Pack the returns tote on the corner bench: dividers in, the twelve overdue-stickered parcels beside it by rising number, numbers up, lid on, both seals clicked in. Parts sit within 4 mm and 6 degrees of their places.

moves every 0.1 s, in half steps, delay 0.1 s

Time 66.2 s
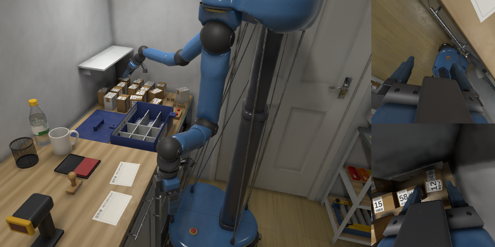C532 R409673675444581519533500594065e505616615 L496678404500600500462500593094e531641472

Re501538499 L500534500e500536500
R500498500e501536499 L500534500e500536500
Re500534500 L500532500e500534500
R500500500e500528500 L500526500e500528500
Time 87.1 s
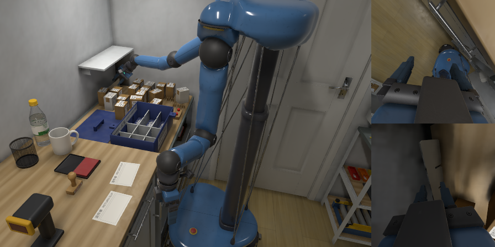C532 R392684666437576514575565484036e494620616 L496692404500600500462500593094e531654472

Re506536498 L500526500e500528500
Re503540497 L500532500e500534500
Re503542497 L500534500e500538500
Re501542499 L500536500e500540500
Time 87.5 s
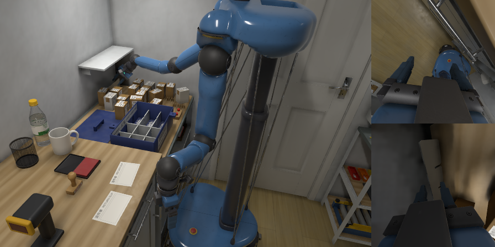C532 R392684666437576514575564484036e495629615 L496698404500600500462500593094e531661472

R500498500e500542500 L500538500e500540500
Re500540500 L500542500e500540500
Re499538501 L500542500e501540501
Re499538501 L500540500e500540500
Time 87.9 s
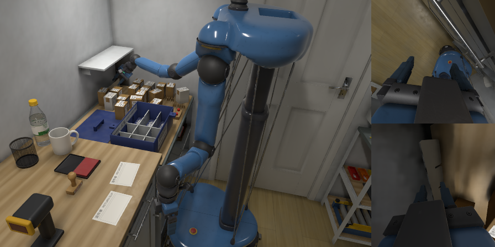C532 R392684666437576514575564484036e496640614 L496708404500600500462500593094e531671472

Re497536503 L500540500e500540500
Re497534503 L500538500e500540500
Re496534504 L501534501e500540500
R500500500e496530504 L503530500e499538499
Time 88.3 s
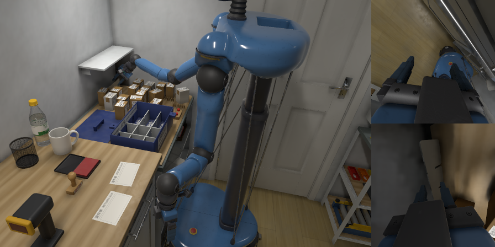C532 R392684666437576514575564484036e496648615 L496717404500600500462500593094e531680472

Re496524504 L501526499e499530499
Re497516503 L499520499e499522499
R500500500e497512503 L500514500e500516500
Re499508501 L500510500e500510500
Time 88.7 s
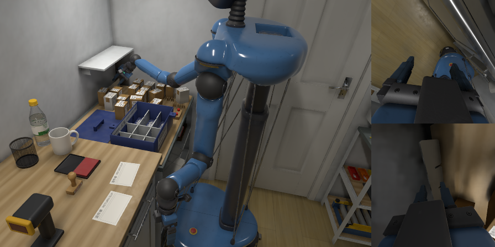C532 R392684666437576514575565484036e495653615 L496722404500600500462500593094e531686472

hold
hold
hold
R493514501499498499500
R486526502
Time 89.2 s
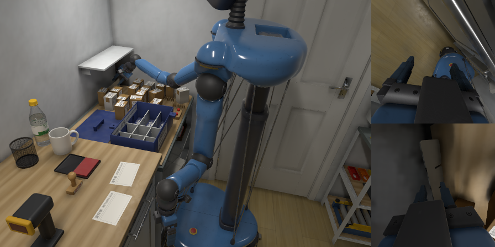C532 R392684666437576514575565484036e495653615 L496722404500600500462500593094e531686472

R479530503
R477528504
R481524503
R484518503
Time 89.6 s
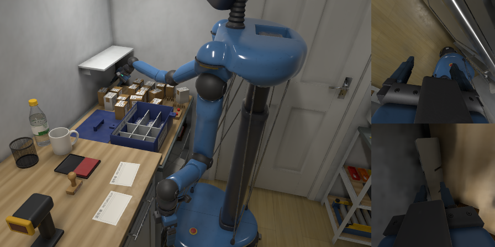C532 R387691667437577513575564484036e491648617 L496722404500600500462500593094e531686472

R489514502
R491508502500500500464
R494506500
R494502500
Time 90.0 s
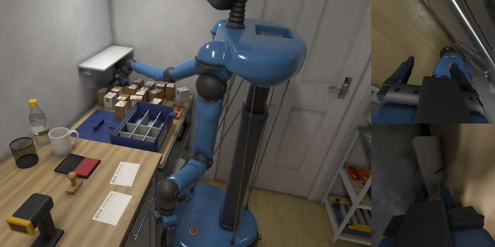C532 R385693667437577513575564484036e489645617 L496722404500600500462500593094e531686472

hold
hold
hold
hold
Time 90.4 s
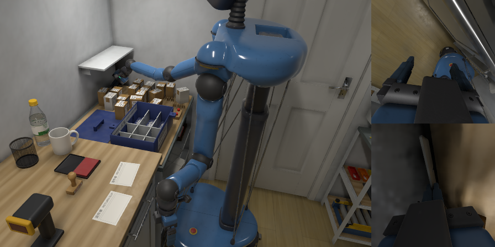C532 R384694667437577513575564484003e489644618 L496722404500600500462500593094e531686472

hold
hold
R507482499501500501500
R513466497501502504500
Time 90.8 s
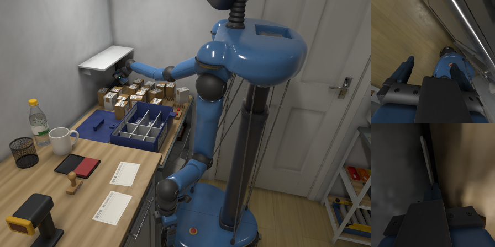C532 R384693667437577513575564484003e489644618 L496722404500600500462500593094e531686472

R522456494500502506500
R530452492497500505500
R539448487497498505500
R545446484497496505500
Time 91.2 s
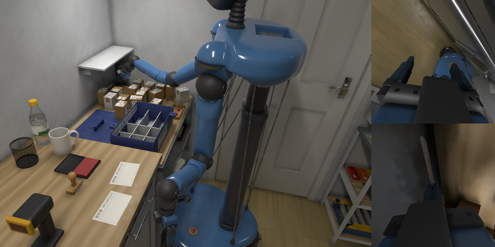C532 R390683666434574513573567483003e494651616 L496722404500600500462500593094e531686472

R548448476496492504500
R546452470496490501500
R539460465499488499500
R532468458500484497500
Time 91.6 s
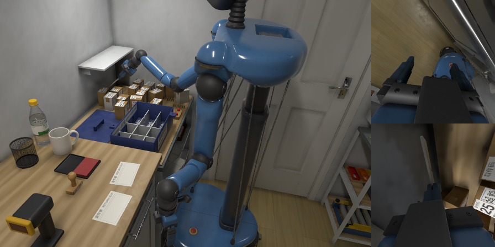C532 R400672660432573507572568486003e500659614 L496722404500600500462500593094e531686472

R530474441506476492500
R533476423515468487500
R537478403524460482500
R536476393530454479500
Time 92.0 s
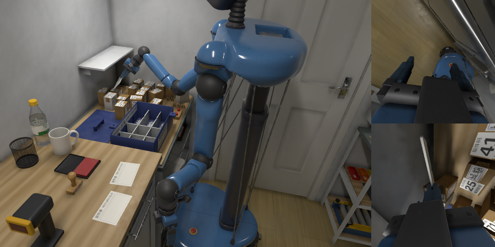C532 R407667646437577501577563506003e502662610 L496722404500600500462500593094e531686472

R536476396531456481500
R535478404528462483500
R531484424521470487500
R523488445515478490500
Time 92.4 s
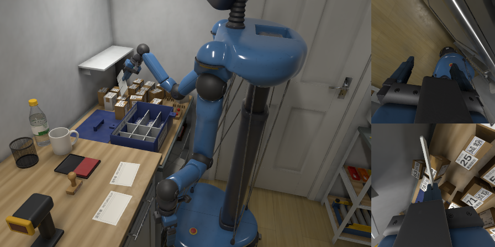C532 R416661623448585501577546544003e501666599 L496722404500600500462500593094e531686472

R516492464510484491500
R513494478506488492500
R506496489
hold
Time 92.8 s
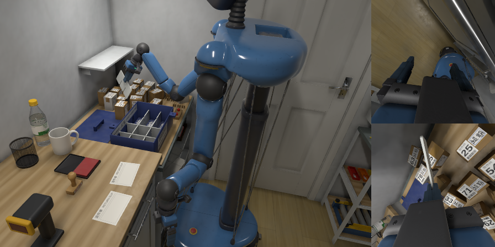C532 R419660618452588501575540553003e500665597 L496722404500600500462500593094e531686472

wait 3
L500496500
R500500500e503496497 L500492500e500494500
Re506494498 L500488500e500488500
Re509492495 L500486500e501484501
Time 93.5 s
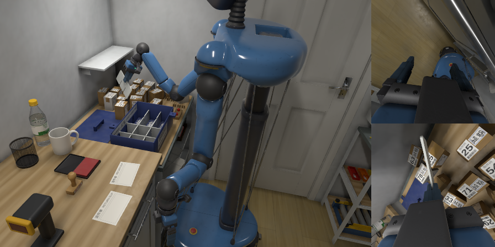C532 R419660617452588501575540553003e500665597 L496721404500600500462500593094e531686472

Re510490496 L500484500e501482501
R500502500e512488495 L501480499e500478500
Re513486494 L501476499e500476500
Re513484494 L500472500e500472500
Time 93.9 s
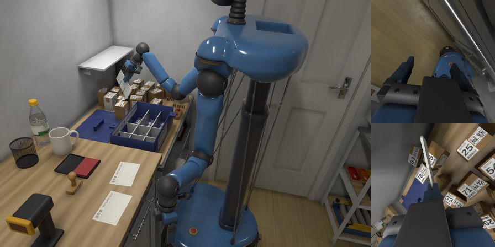C532 R419660617452588501575540553003e503662596 L496717404500600500462500593094e531680472

Re516482494 L500470500e501470501
Re516480494 L501468501e501468501
Re517478493 L501466501e501464501
Re517476493 L500462500e500462500
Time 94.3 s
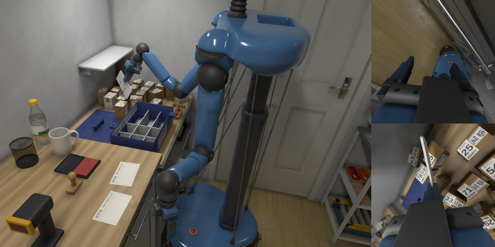C532 R419660617452588501575540553003e505659595 L496711404500600500462500593094e531675472

Re519474491 L500460500e500460500
Re519472491 L500460500e500460500
Re517472493 L500458500e500458500
Re517470493 L500456500e499460499
